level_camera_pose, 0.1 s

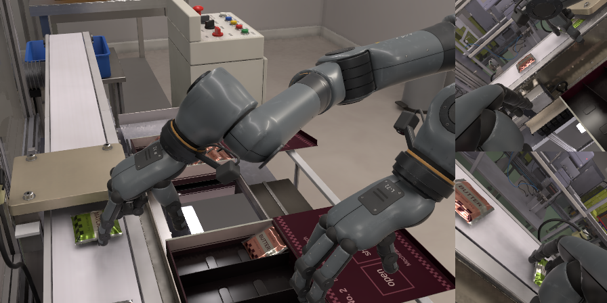R -122 437 560, -7 98 16, -97 -3 -24, 64, tips 17 -8 123, 29 101 125, 6 44 75, -13 40 67. L 144 409 435, 0 100 0, 95 0 31, 96, tips 17 13 122, 29 -106 123, 6 -107 125, -18 -107 121. Camera 616, 0 49 87, 100 -1 0
R470609390493598516403497476064t500500500i500500500m500500500r500500500 L536602359500600500595500531096t500500500i500500500m500500500r500500500

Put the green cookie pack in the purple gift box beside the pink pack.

R466608391493598516403497474059t500505501i500496502r500500499
